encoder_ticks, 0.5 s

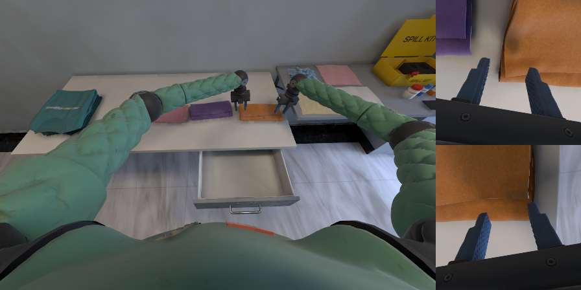R joints 58 48 -71 77 79 -76 20, 864 -398 860, -2 15 -99, 10 -98 -16, 47. L joints 67 7 -84 62 73 -75 52, 884 -150 869, -1 -14 -99, -4 -99 14, 46. Torso joints 832. Base. Head 0 56. Camera 139 -6 1578, 55 0 -84, 0 -100 0
2703,2591,1235,2920,2943,1187,2274,47,2805,2127,1091,2756,2876,1196,2643,46,832,0,0,2048,2048,2686

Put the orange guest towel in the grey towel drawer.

2716,2541,1236,2807,2956,1201,2263,47,2797,2083,1099,2671,2870,1222,2630,46,833,0,0,2048,2048,2686
